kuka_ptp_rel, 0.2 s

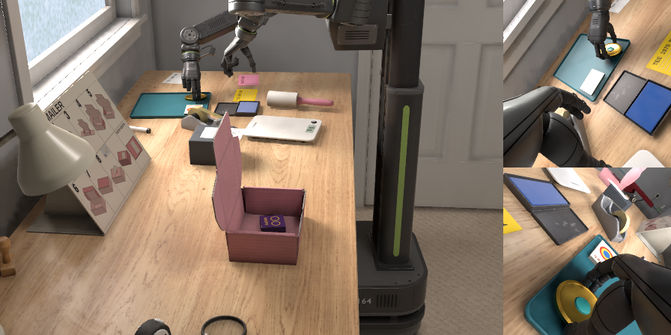R joints 63 35 -82 56 116 -66 -89, 557 -190 767, 0 2 -100, -10 99 2, 47, tips 12 8 104, 20 67 105, 5 68 105, -8 33 50, -18 33 45. L joints 103 27 -112 127 65 -67 87, 389 20 918, -23 8 -97, -91 33 24, 68, tips 12 1 104, 20 -79 105, 5 -80 105, -8 -34 55, -18 -33 50. Torso joints 699. Base. Camera 291 2150 1590, 3 -90 -43, -100 -2 -2

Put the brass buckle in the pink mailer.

R: PTP_REL {A1 0.84, A2 1.08, A3 -0.02, A4 2.24, A5 -0.54, A6 -0.14, A7 1.72}
R: GRIP(32.4)
L: PTP_REL {A1 0.01, A2 -0.01, A3 0.00, A4 0.07, A5 -0.04, A6 -0.04, A7 0.08}
L: GRIP(67.4)
